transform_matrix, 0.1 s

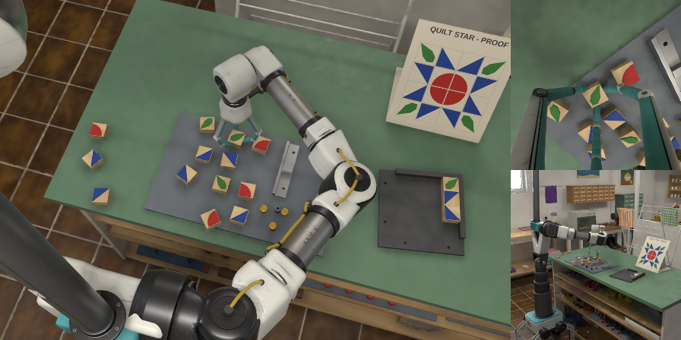R 574 -64 28, 0 0 -100, -92 -39 0, 39, tips 0 -27 198, 20 11 198, -23 15 199. Base. Camera -72 -283 1333, 39 10 -91, 25 -97 0
matrix: 0.389 -0.921 -0.004 0.574 -0.921 -0.389 0.003 -0.064 -0.005 0.002 -1.000 0.028; gripper: 0.039; thumb: 0.000 -0.027 0.198; index: 0.020 0.011 0.198; middle: -0.023 0.015 0.199
base: 0.000 0.000 0.000

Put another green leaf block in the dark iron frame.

matrix: 0.389 -0.921 -0.003 0.573 -0.921 -0.389 0.003 -0.063 -0.004 0.002 -1.000 0.038; gripper: 0.024; thumb: 0.000 -0.019 0.197; index: 0.014 0.008 0.197; middle: -0.014 0.005 0.196
